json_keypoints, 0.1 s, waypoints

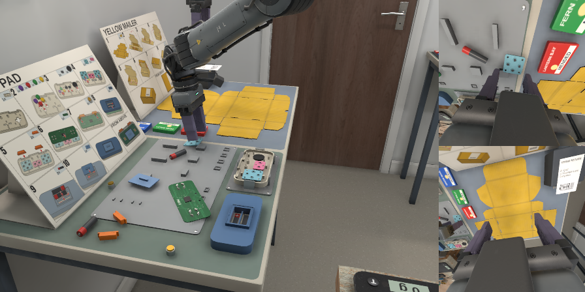R 370 -268 257, 0 0 -100, 0 -100 0, 94. L 291 66 41, -20 2 -98, -10 -99 0, 53. Base. Camera 9 964 470, 21 -87 -45, -97 -24 0
{"right": {"points": [369.7, -268.2, 376.8, 369.7, -211.2, 256.8, 369.7, -325.2, 256.8]}, "left": {"points": [314.3, 62.9, 158.7, 287.0, 29.4, 40.9, 294.4, 102.0, 41.2]}, "base": [0.0, 0.0, 0.000]}

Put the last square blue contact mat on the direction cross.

{"right": {"points": [369.9, -267.4, 376.6, 369.9, -210.4, 256.6, 369.9, -324.4, 256.6]}, "left": {"points": [311.4, 62.3, 145.0, 284.6, 28.7, 27.1, 291.8, 101.3, 27.4]}, "base": [0.1, 0.1, 0.000]}
